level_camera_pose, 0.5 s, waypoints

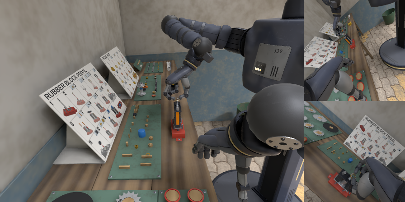R 77 305 648, -1 100 -9, -99 -2 -13, 6, tips 18 31 107, 18 61 108, 7 44 64, -10 43 57, -22 41 52. L 133 306 282, -1 100 0, 20 0 -98, 96, tips 15 12 123, 21 -106 124, 4 -106 125, -13 -107 122, -28 -104 102. Base. Camera 447, -3 42 91, 100 7 0
R519576412499600491401498487006t500500500i500500500m500500500r500500500l500500500 L533577321499600500520500402096t500500500i500500500m500500500r500500500l500500500 B500500500

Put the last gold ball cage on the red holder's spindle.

R519578412499599486401497487003t500501498i500497498 B500500499
